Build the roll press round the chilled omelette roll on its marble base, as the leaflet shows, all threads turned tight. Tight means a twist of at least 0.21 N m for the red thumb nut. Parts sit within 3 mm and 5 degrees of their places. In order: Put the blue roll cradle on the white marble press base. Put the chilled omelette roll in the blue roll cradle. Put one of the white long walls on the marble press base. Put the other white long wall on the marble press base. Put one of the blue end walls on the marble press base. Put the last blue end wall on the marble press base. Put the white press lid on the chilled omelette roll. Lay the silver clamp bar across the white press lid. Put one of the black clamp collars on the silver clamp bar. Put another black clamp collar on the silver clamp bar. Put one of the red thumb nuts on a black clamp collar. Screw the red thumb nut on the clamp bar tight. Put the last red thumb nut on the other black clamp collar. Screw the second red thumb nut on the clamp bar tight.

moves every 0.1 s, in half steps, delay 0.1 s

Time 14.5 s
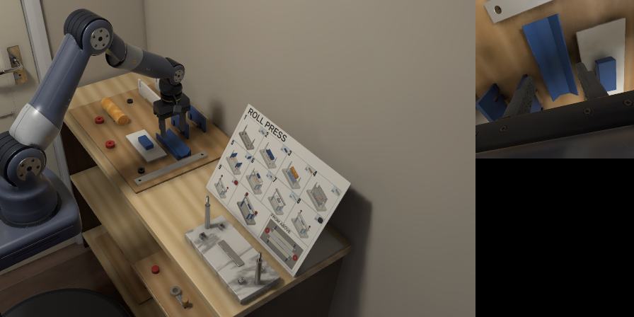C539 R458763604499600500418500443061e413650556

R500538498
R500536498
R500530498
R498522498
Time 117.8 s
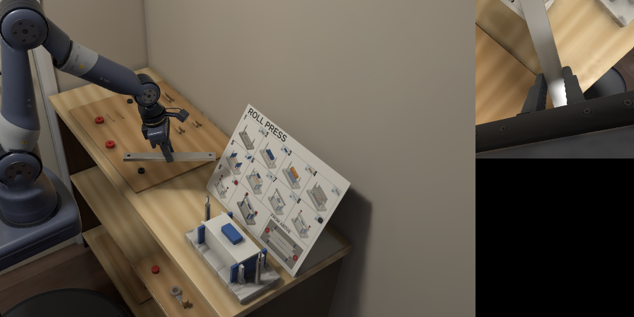C539 R463738542525597502503501400025e389625517

R550486427500538498500
R558492423500536498500
R560498423500536500500
R560498425500536500500
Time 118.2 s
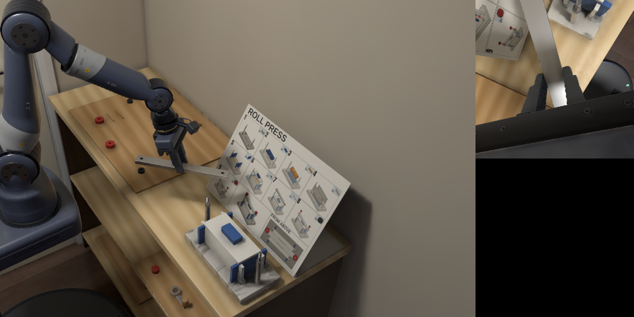C539 R474734525525597495475501403025e393626514

R562498425498538500500
R562498425498536500500
R562498423500536498500
R560498423500536498500
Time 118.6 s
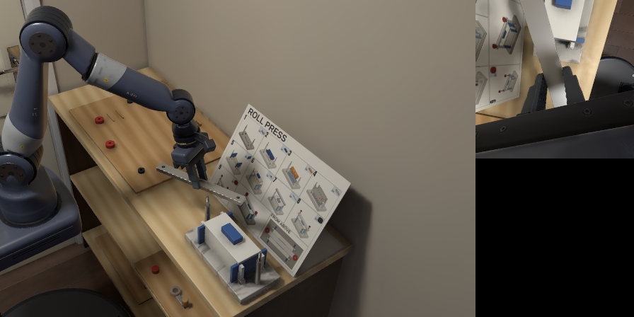C539 R487734509521597488449500414025e404630511

R560498425500538500500
R560498425500536500500
R555500430498534498500
R547504439498530498500
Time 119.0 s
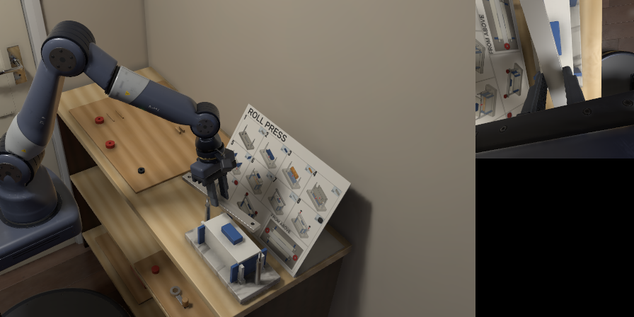C539 R501734492517597483428501431025e416636506

R527516465500516500500
R510528486500506500500
R500520498
hold
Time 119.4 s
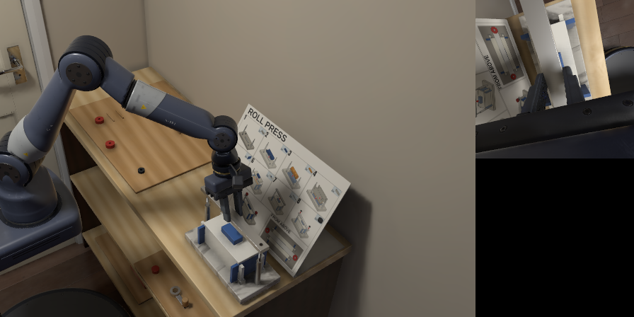C539 R507738483514597480418500442025e424642503

R498498500
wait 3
R498496502
R496498503
hold
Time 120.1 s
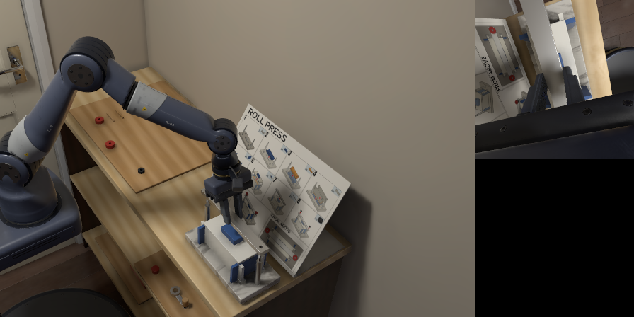C539 R507739484514597480418500442025e425642503

hold
R498496500
hold
R498500500
R498504500
R498506500
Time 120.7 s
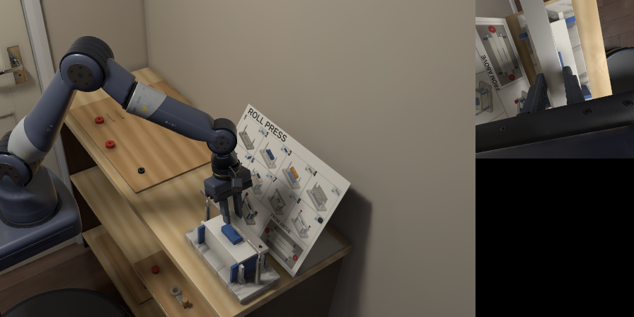C539 R507740484515597480418500442025e425642503

R500506500
R500506500
R498504500
R498504500
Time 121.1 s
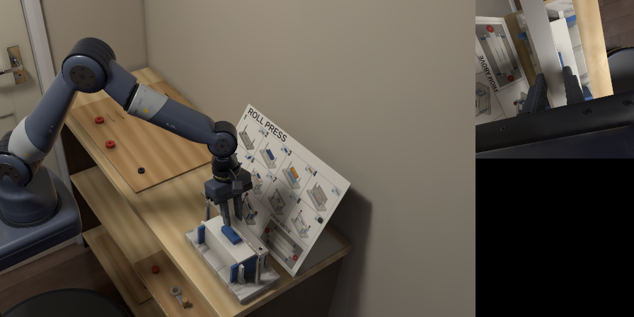C539 R507742484514597480418500442025e425642503

R498506500
R498506500
R498508500
R498508498
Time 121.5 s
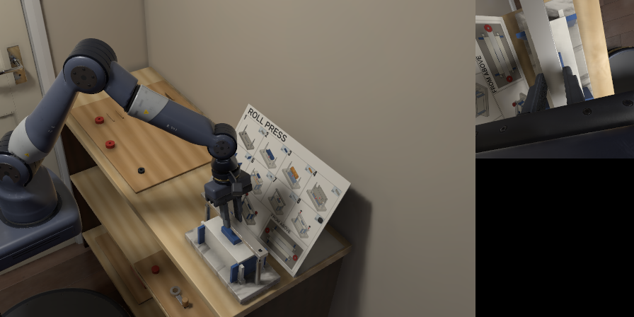C539 R507743484515597480418500442025e426643503

R498508498
R498508500
R498508500
R498504500
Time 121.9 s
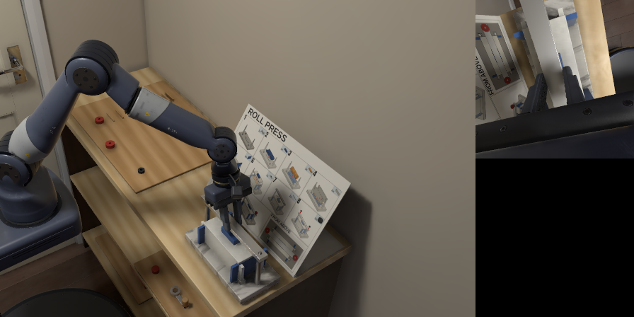C539 R507746484514597480418500442025e427644503

R498502500
R498504500
R498506500
R498506500
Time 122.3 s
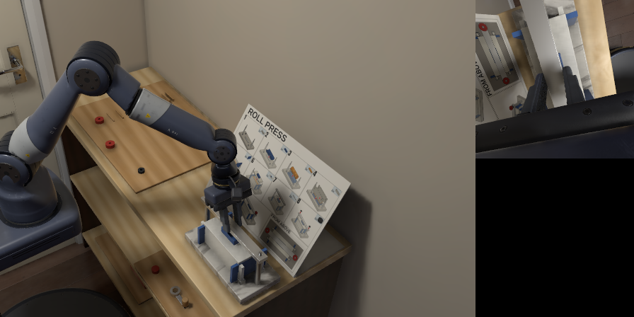C539 R507747484514597480418500442025e428644503

R498506500
R498506500
R498506500
R498504500
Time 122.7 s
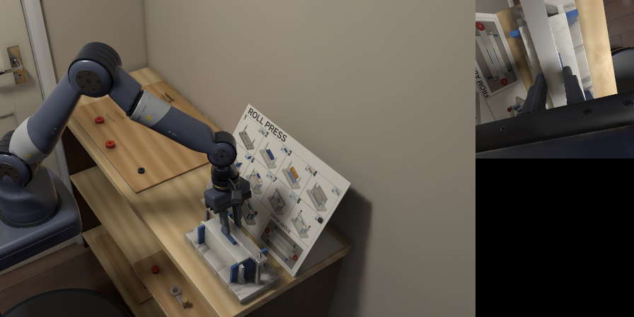C539 R507749484514597480418500442025e428645503

R498504500
hold
R498502500
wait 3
R498500500500500500510
hold
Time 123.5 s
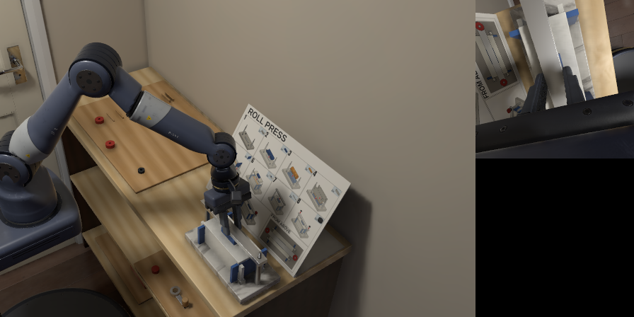C539 R507750484515597479418500442025e429645503

hold
hold
R498496500
R495480505502502500500
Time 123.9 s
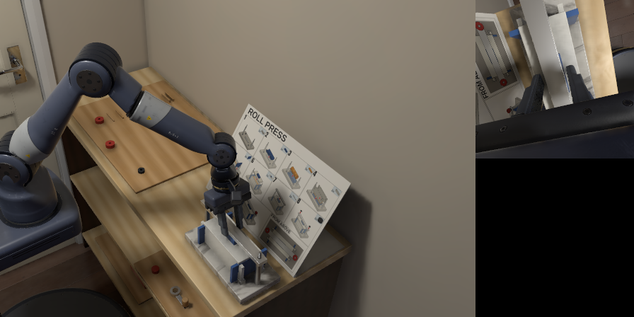C539 R507750484515597479418500442035e429645503

R491462516
R475456543506502501500
R461462569511504502500
R452462585513506502500
